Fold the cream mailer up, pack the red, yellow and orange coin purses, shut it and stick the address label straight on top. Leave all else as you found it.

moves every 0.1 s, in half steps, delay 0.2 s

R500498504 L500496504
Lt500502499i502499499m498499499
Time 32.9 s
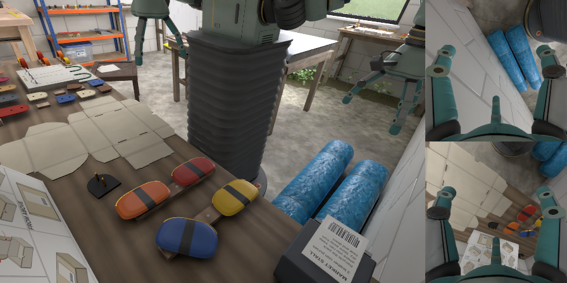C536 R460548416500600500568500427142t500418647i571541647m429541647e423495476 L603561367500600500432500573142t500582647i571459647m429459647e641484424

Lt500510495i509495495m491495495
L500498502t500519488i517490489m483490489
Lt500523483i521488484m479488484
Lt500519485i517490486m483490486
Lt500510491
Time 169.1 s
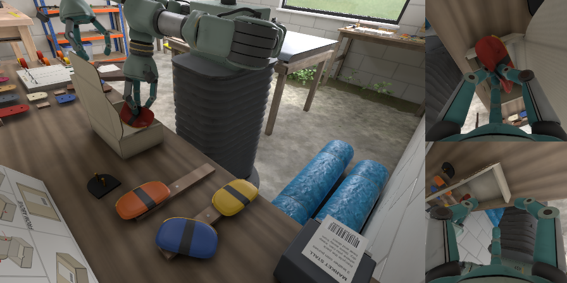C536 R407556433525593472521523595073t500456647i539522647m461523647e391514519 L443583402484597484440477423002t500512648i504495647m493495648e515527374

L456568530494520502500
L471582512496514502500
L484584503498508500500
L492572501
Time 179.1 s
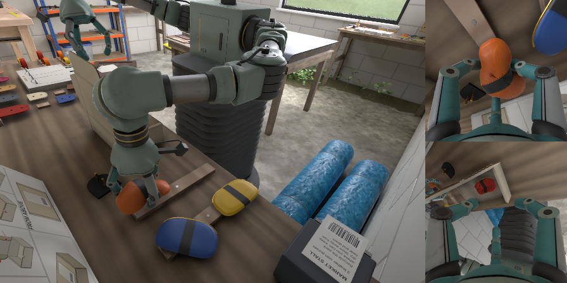C536 R407556433525593472521523595073t500456647i539522647m461523647e391514520 L464599336500600500563500423053t500535647i529483646m470483647e527540369

L502470504500506500500
hold
hold
hold
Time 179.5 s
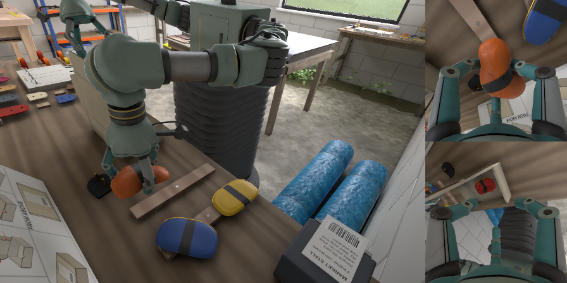C536 R407556433524593472521524595073t500456647i539522647m461523647e391514520 L463591336500600500560500420054t500535647i530482647m470483647e526536369

L509490533498514502500
L515482565494530502500
L521476589492542503500
L521476591492544503500
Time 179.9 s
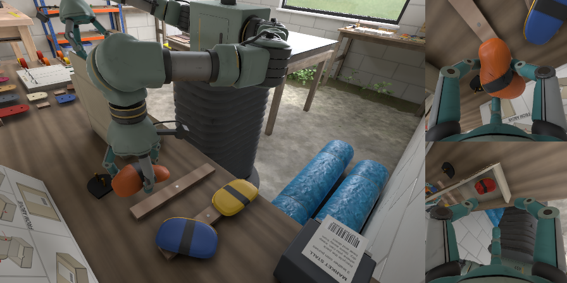C536 R407556433525593472521523595073t500456647i539522647m461523647e391514520 L464590340499600499553500415054t500535647i530482647m470483647e531535368

L519478591494544502500
L519480591496544502500
L519480591496544502500
L519480591494542504500
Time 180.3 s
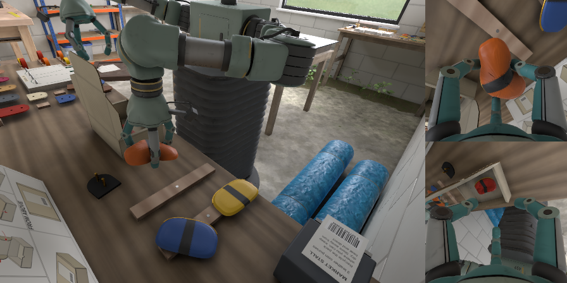C536 R407556433525593472521523595073t500456647i539522647m461523647e391514519 L468586358496600494525495403054t500535647i530482647m470483647e540533367

L513480589494542504500
L503482586494544502500
L484488583494544500500
L468492581492544501500
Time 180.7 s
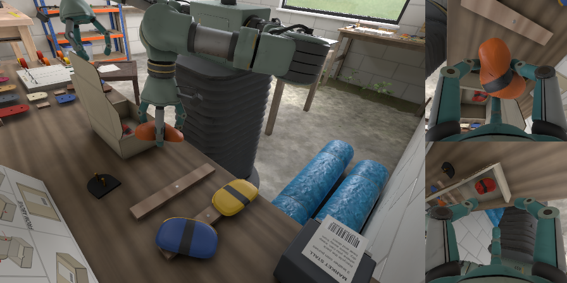C536 R407556433524593472521523595073t500456647i539522647m461523647e391514519 L470583374492599492498491400054t500535647i530482647m470483647e544532367

L450498576492542501500
L436500573492544499500
L425504572492544499500
L421504570492544499500
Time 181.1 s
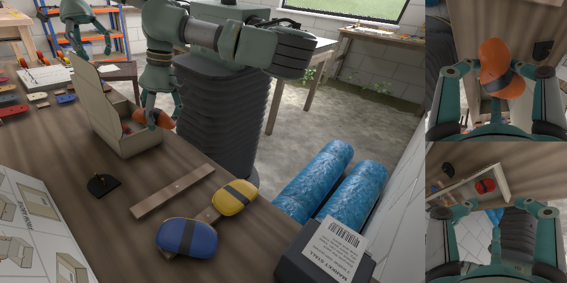C536 R407556433525593472521523595073t500456647i539522647m461523647e391514519 L462583386490599489475487404054t500535647i530482647m470483647e534530368

L421506570492542501500
L423506570492542501500
L427512566492540501500
L432522557492538501500
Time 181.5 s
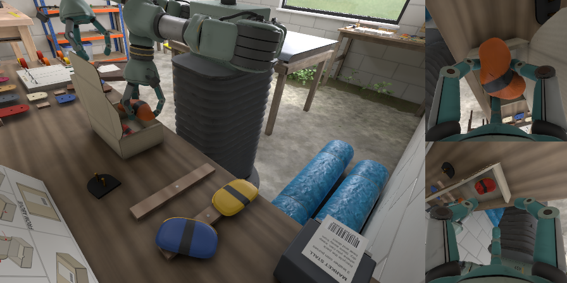C536 R407556433525593472521523595073t500456647i539522647m461523647e391514519 L447584398487598487450483415054t500535647i530482647m470483647e517529373

L445546542494532498500
L460566527496526498500
L475574512498516498500
L486566505498510500500
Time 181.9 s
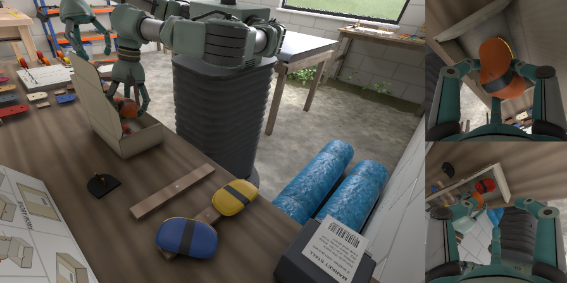C536 R407556434525593472521524595073t500456647i539522647m461523647e391514519 L436592406486598486433480428054t500535647i530482647m470483647e505532379

L496554502
L500544502
L502526500500500502500t500504500i504499500m496498500
Lt500513500i512494500m488493500
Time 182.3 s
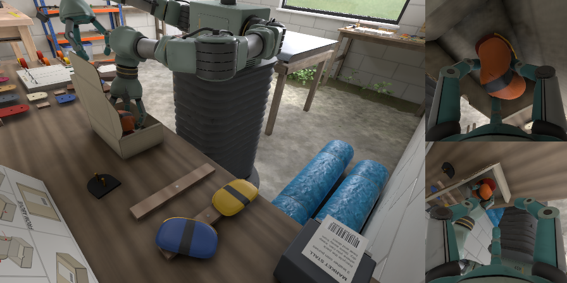C536 R407556433525593472521524595073t500456647i539522647m461523647e391514519 L434604407486598486430480432054t500535647i530482647m470483647e503539380

Lt500518500i517491500m484490500
Lt500516500i515492500m486492500
hold
Lt500503500i503498500
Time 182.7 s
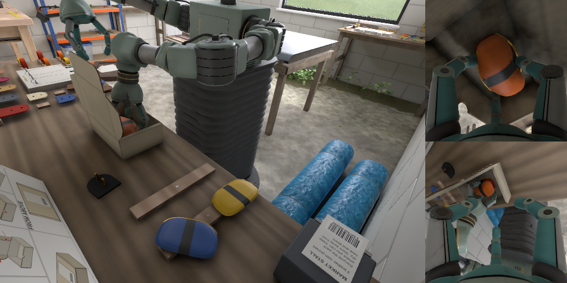C536 R407556433525593472521524595073t500456647i539522647m461523647e391514520 L434605407485598486430480432087t500552647i544474647m456474647e503540379

hold
hold
hold
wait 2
L504498500
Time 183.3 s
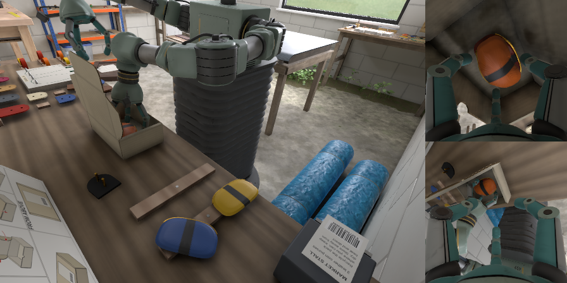C536 R407556433525593472521524595073t500456647i539522647m461523647e391514519 L434605407485598486430479432094t500555647i548472647m452473647e503540379

hold
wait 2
L504452502
L508410501
L519390492500494500500
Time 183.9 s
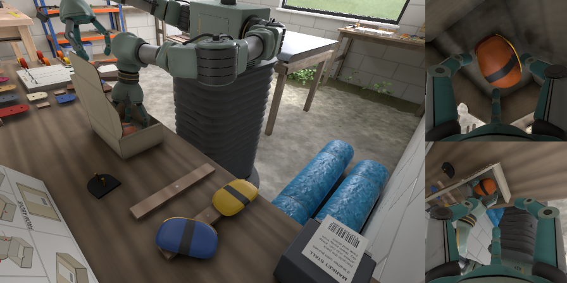C536 R407556433525593472521523595073t500456647i539522647m461523647e391514519 L434603407485598486430480432094t500555647i548472647m452473647e503539379

L537410481504486500500e533456485
L559444459506474500500
L580470440510466499500
L593488427510460499500
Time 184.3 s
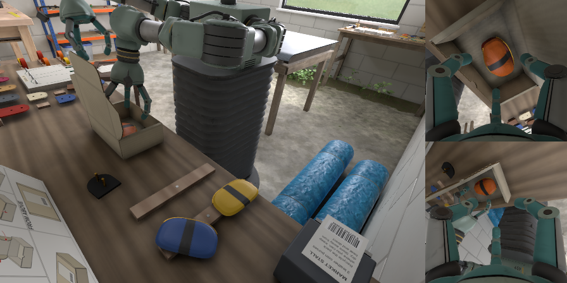C536 R407555434525593472521524595073t500456647i539522647m461523647e391514520 L439587404486598486435481426094t500555647i548472647m452473647e509530377

L596492424512458499500
L595496428510456499500
L591498431510456497500t500504500i504498500m496498500
L585502435508456497500t500511500i510494500m490494500
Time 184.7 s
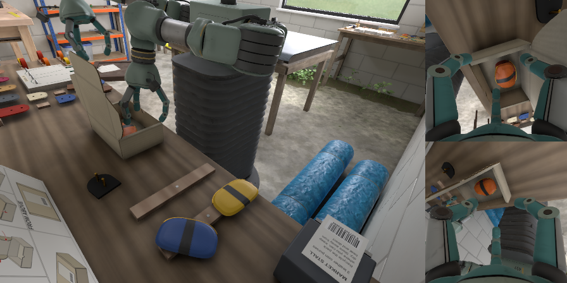C536 R407556433525593472521523595073t500456647i539522647m461523647e391514520 L456585390489599490456486411094t500555647i548472647m452473647e527531369

L579504436506458498500
L576508440506458498500
L574510440506456498500
L572510442504456500500
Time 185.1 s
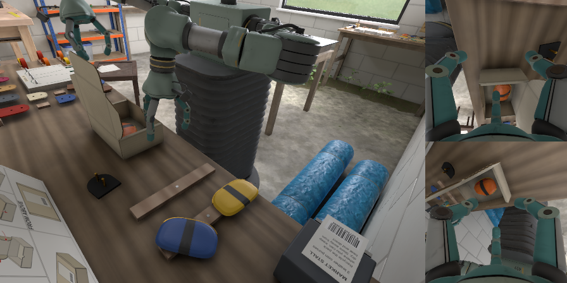C536 R407556433525593472521524595073t500456647i539522647m461523647e391514519 L471586379493599492482491402115t500566647i557467647m443467647e543533366

L570510442504456500500
L570512444504458498500
L570512444504456498500
L570512444504456498500
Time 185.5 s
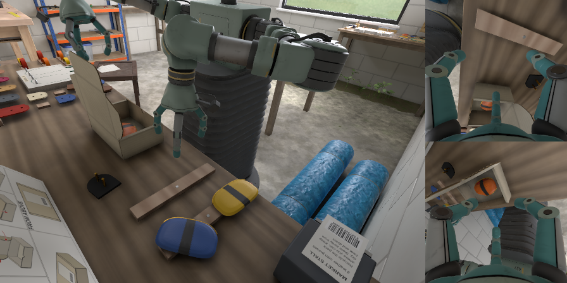C536 R407556433525593472521523595073t500456647i539522647m461523647e391514519 L484589368495600494509494401116t500566647i557467647m443467647e557536366

L570512442504456498500
L568512443504458498500
L568512443504458498500
L568512445504456500500
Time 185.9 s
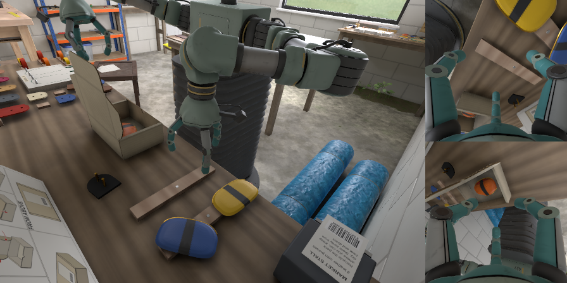C536 R407556433524593472521523595073t500456647i539522647m461523647e391514519 L498592356498600496539497408116t500566647i557467647m443467647e568538367

L570510444504456500500
L570510444504456500500
L566510447504460498500
L545506464504472498500
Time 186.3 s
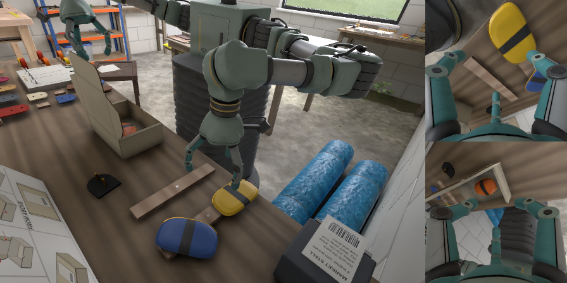C536 R407556433524593472521523595073t500456647i539522647m461523647e391514519 L509594347499600499560500420116t500566647i557467647m443467647e577540370

L521502484
hold
hold
hold
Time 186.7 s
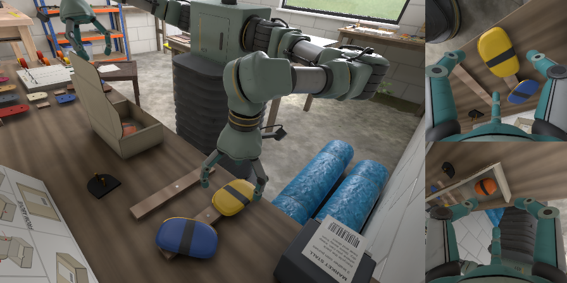C536 R407556433524593472521523595073t500456647i539522647m461523647e391514519 L515596342500600501569501428116t500566647i557467647m443467647e580540370

hold
hold
L498496504
hold
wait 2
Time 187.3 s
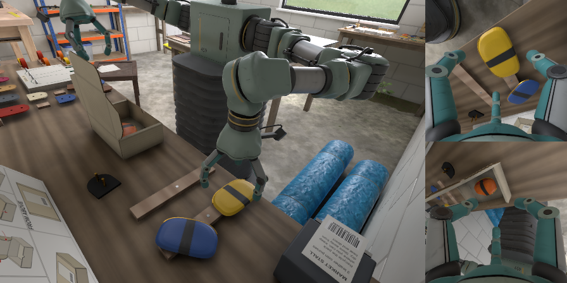C536 R407556433524593472521523595073t500456647i539522647m461523647e391514519 L515595342500600500569500428116t500566647i557467647m443467647e580540370

L502516506498502500500t500497500i498501500m503502500
L504536506
L504548506i498502500
L502544504500502500500t500497500i498501500m502501500
L500538504t500494501i494504501m506504501
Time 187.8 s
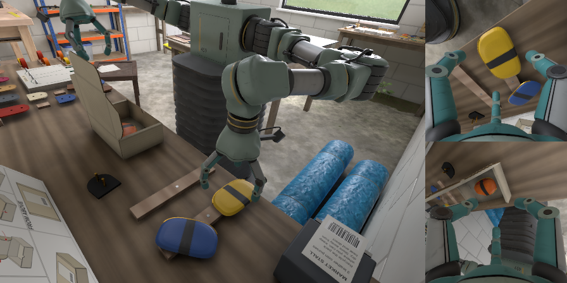C536 R407556433524593472521523595073t500456647i539522647m461523647e391514519 L515601343500600500568500427111t500563647i556468647m445468647e580543371

L500532504t500501500i499500500m502501500
L500520502t500498500i495503500m506503500
Lt500503499i502499499m497498499
hold
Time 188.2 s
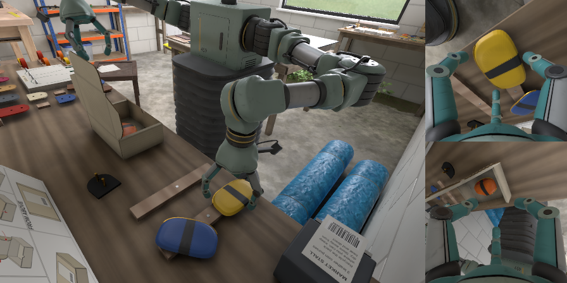C536 R407556433524593472521523595073t500456647i539522647m461523647e391514519 L515607343500600500568500426105t500561647i553469648m449471647e580545371

L500496504
Lt500491500i493504500m509505500
Lt500486500i490506500m511506500
Li490506500m511506500
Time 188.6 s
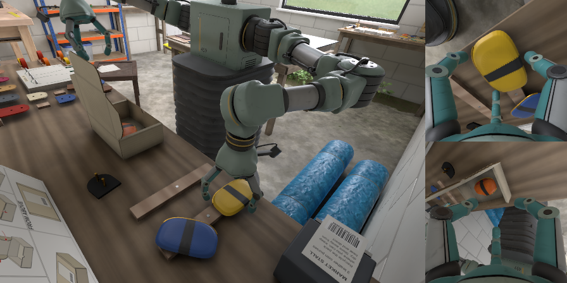C536 R407556433524593472521523595073t500456647i539522647m461523647e391514519 L515608343500600500568500426105t500561647i553470647m448470646e580545371

Lt500493500i491505500m504503500
Li496502500m504503500
Lt500496500i496502500m504503500
Lt500502500i495503500m505503500
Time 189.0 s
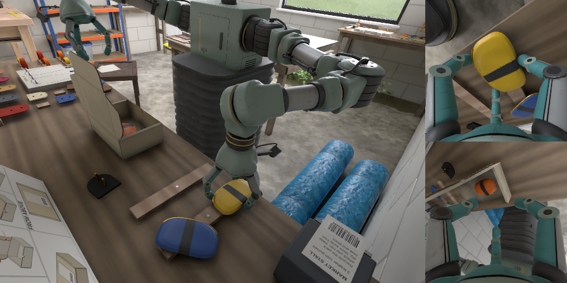C536 R407556433524593472521523595073t500456647i539522647m461523647e391514519 L515608343500600500568500426084t500550647i543475647m456475647e580545371

Lt500498500i490506499m509505499
L498498504t500496500i489507499m510506499
Lm509505499
Lt500493499i493505498m507504499
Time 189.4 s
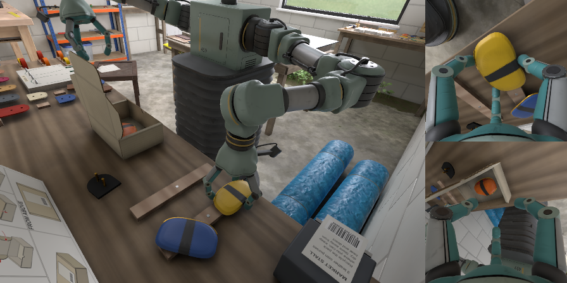C536 R407556433524593472521523595073t500456647i539522647m461523647e391514519 L515608343500600500568500426077t500551647i538478647m461477646e580545371

Lt500494499i494504499m505503500
L500496504t500493499i494504499m505503499
Lt500494499i494504499m505503499
Lt500493499i495504499m505503499
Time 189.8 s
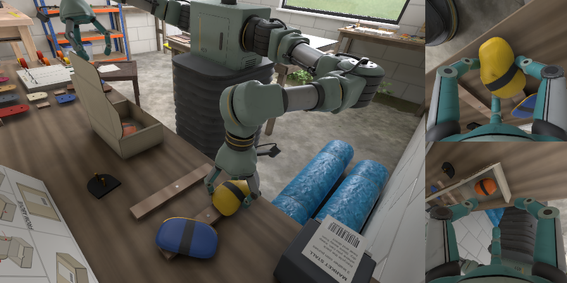C536 R407556433524593472521523595073t500456647i539522647m461523647e391514519 L515608343500600500568500426059t500544646i530482646m470482646e580545371

Li496503500m504503500
L500492502t500497500m502502500
L500488502i499501501m501501501
L500482502m500500501
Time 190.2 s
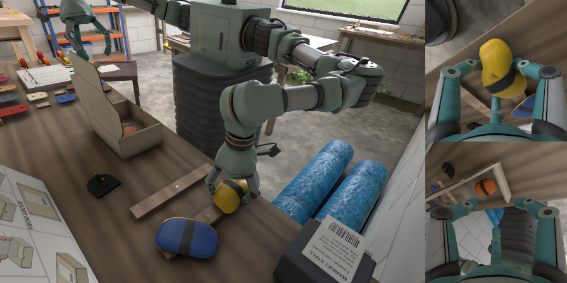C536 R407556433524593472521523595073t500456647i539522647m461523647e391514519 L515608343500600500568500426049t500539645i526485645m474485645e580545371

L500480502t500499501
L498468502500502500500
L500452504500506500500i500501500
L500434504500510500500
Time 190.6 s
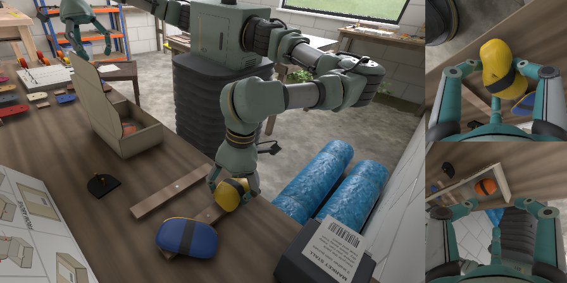C536 R407556433524593472521523595073t500456647i539522647m461523647e391514519 L515605343500600500568500426050t500539646i526485646m474485646e580544371

L500420504500514500500t500498500
L500428502500512500500
L498456502
L500482502i499500500
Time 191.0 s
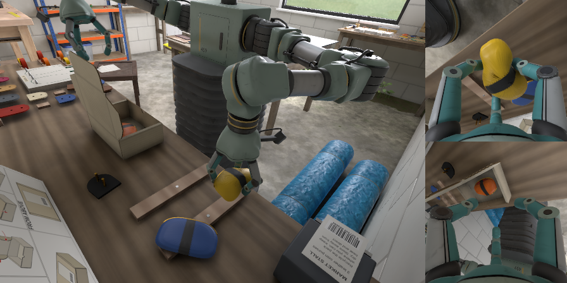C536 R407556433524593472521523595073t500456647i539522647m461523647e391514519 L515594343500600500563500422050t500539647i526485646m474485646e580539371

hold
hold
hold
L470492528496516500500
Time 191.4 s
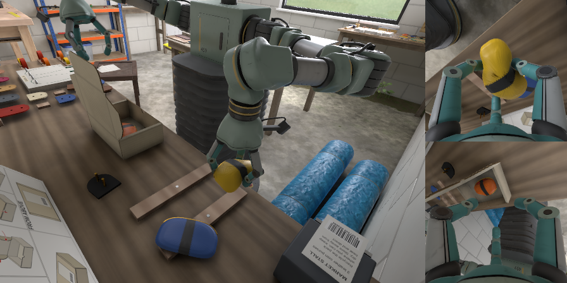C536 R407556433524593472521523595073t500456647i539522647m461523647e391514519 L515591343500600500561500421050t500538647i526485647m474485646e580539370

L438486555494532502500
L414480575492542503500
L410478577494544502500e437484485
L412478575494544502500
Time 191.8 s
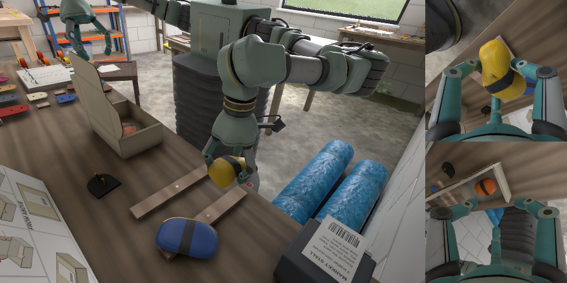C536 R407556433524593472521523595073t500456647i539522647m461523647e391514519 L506589350499600497549498413050t500538647i526484647m474485646e575538369

L414480575494544502500
L414480575494542504500
L414480577494542504500
L414480575494544504500
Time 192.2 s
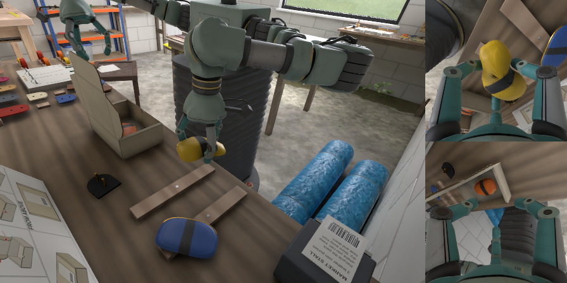C536 R407556433524593472521523595073t500456647i539522647m461523647e391514519 L490586363496600494524495403050t500538647i526484647m474485646e562535367

L414482575494544502500
L413484573494544502500
L415488573494542502500
L419492573492542503500
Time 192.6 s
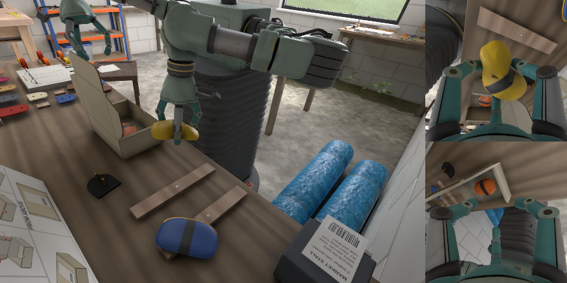C536 R407556433524593472521523595073t500456647i539522647m461523647e391514519 L474583376493599492497492400050t500538647i526484647m474485646e547533366

L421498570492542501500
L421502568490544501500
L421504566490544501500
L423506568490542501500
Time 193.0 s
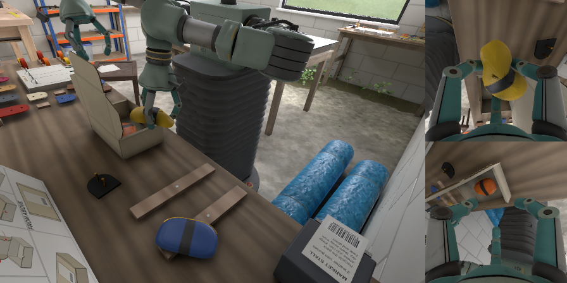C536 R407556433524593472521523595073t500456647i539522647m461523647e391514519 L459583388490599489470487405050t500538647i526484647m474485646e530531369

L425506568492542501500
L427510566492542501500
L428514560492540501500
L439534547492534499500
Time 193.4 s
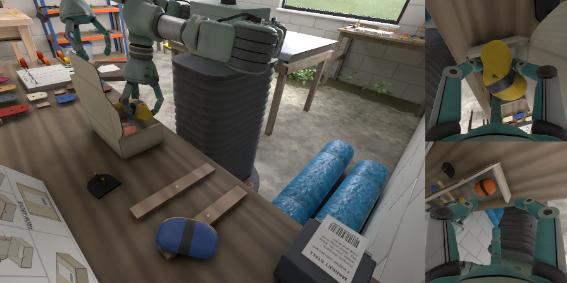C536 R407556433525593472521523595073t500456647i539522647m461523647e391514519 L446584399487598487449482416050t500538647i526484647m474485646e514530374

L452554532494528498500
L471566516498520498500
L483564507498512500500
L494554500
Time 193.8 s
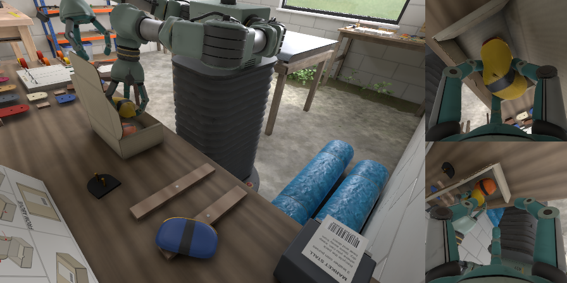C536 R407556434525593472521524595073t500456647i539522647m461523647e391514519 L435591407486598485433480429050t500538647i526484647m474485646e504533379

L500544500500502502500i500501500
L502526500t500504500i505498501m495497501
Lt500512500i515492501m485491501
Lt500516500i520489500m479488501
